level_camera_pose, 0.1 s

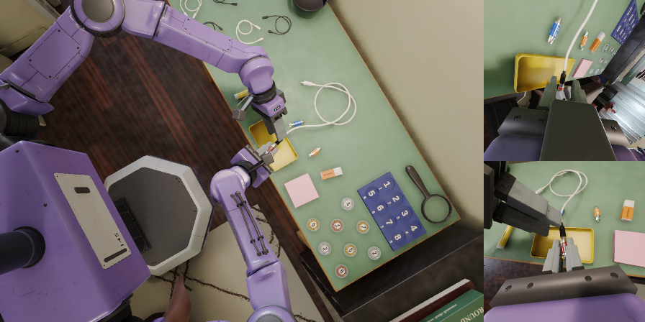R 68 935 100, 53 69 50, 69 0 -72, 13. L 87 918 148, 32 73 -61, 51 -67 -54, 30. Camera 998, -1 100 7, 100 1 0
R517734275553569550569500428013 L522730287532573439551433446030

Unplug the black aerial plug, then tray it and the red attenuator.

R517734275553568550569500428000
